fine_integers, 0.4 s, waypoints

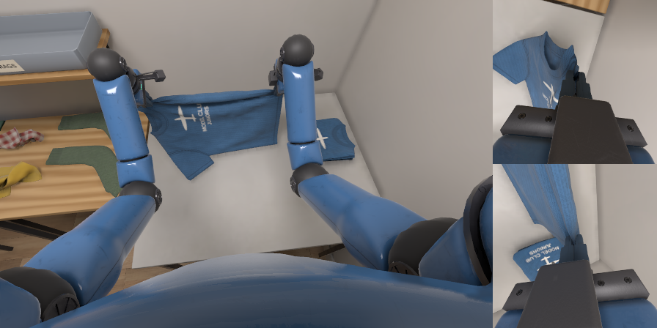R 661 -180 1033, 42 1 -91, 91 1 42, 4. L 659 256 1034, 42 0 -91, 91 0 42, 7. Base. Camera 95 -7 1563, 48 -5 -87, -11 -99 0
66112,-18011,103263,19731,19918,4408,415,65856,25641,103403,19763,19830,4404,695,0,0,0

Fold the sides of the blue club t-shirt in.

69094,-18347,106263,19784,19986,4175,198,68837,25306,106403,19859,19952,4192,786,13,-28,-4
